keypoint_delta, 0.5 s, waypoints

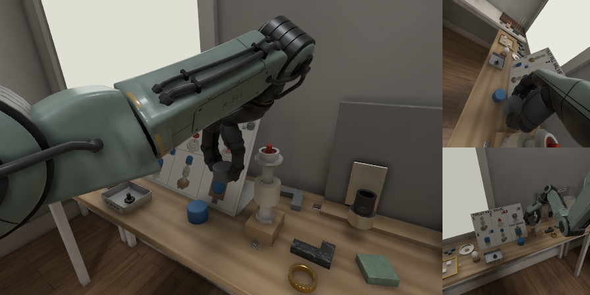R 0 228 432, 1 100 1, -59 0 81, 44, tips 19 24 149, 31 88 150, 8 87 149, -14 51 68. Base. Camera 416, -1 38 92, 100 4 0

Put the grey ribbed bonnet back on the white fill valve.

R559415517498500517501500479t501511498i499492499m500494498r500501499 B500500500
